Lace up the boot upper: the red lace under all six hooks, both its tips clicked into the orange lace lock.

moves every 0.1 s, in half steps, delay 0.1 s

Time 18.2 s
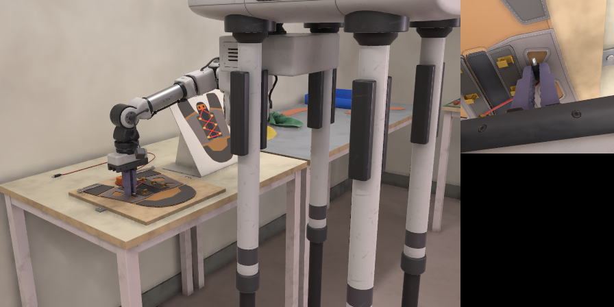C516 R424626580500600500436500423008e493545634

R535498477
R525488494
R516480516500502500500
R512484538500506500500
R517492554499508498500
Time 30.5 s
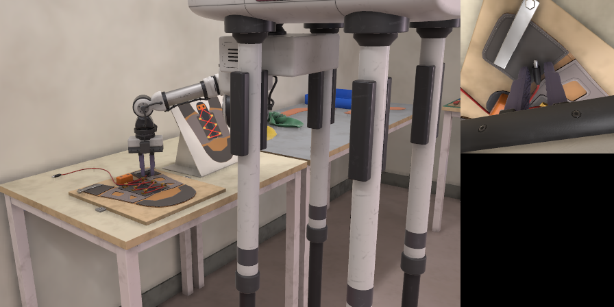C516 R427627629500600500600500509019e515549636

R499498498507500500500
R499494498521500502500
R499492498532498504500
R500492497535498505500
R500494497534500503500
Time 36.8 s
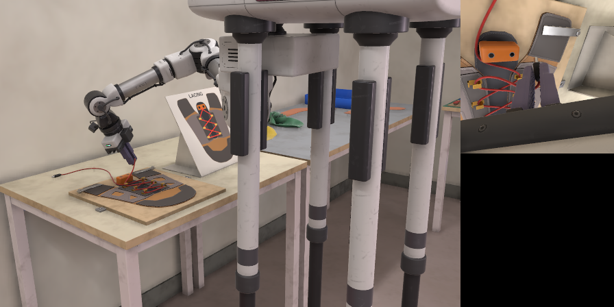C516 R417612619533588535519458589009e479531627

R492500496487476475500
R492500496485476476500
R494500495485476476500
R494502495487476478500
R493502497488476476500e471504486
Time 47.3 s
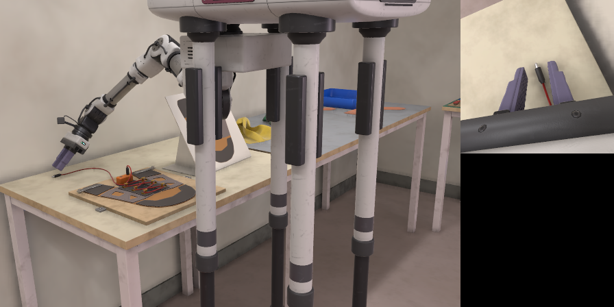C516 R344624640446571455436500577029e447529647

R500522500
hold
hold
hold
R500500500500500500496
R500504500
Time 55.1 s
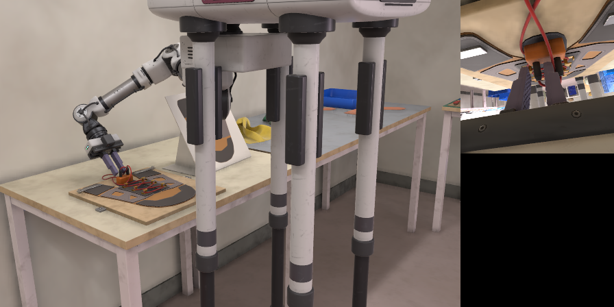C516 R408619611554571455564500577019e455535652

R486466512
R478448518500500500510
R476438522
R473432524500500500530
R468428528
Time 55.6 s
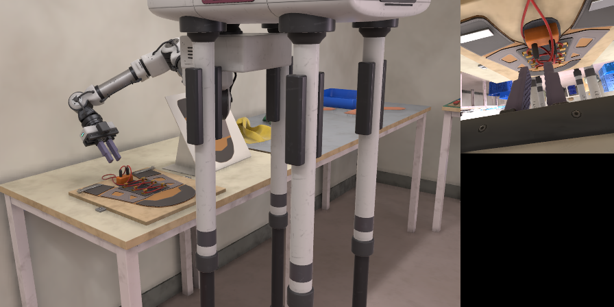C516 R403607615554571455564500577022e455531651

R469434525499500498530
R475446520
R485466513
R493484505
R498496501
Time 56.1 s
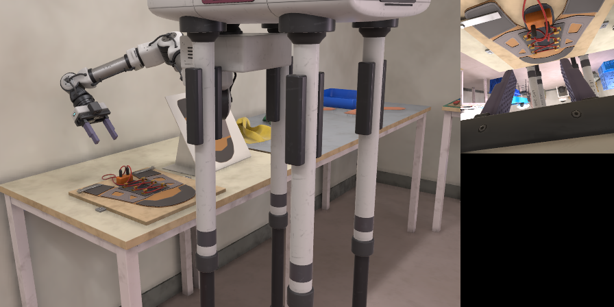C516 R397594620554571455564500577060e452526648

hold
hold
hold
hold
hold
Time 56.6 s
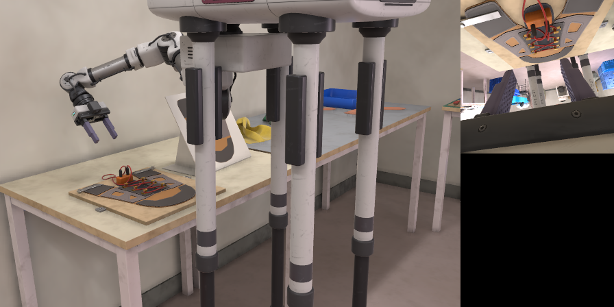C516 R397593620554571455564500577060e452526648

hold
hold
hold
hold
hold
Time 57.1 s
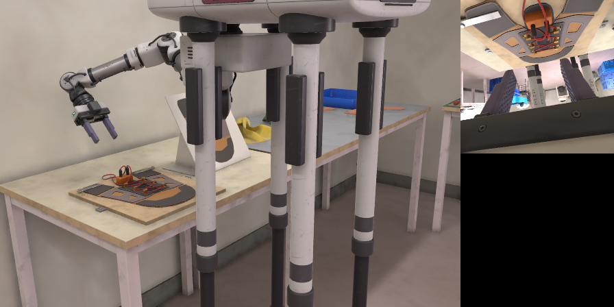C516 R397593620554571455564500577060e452526648

done
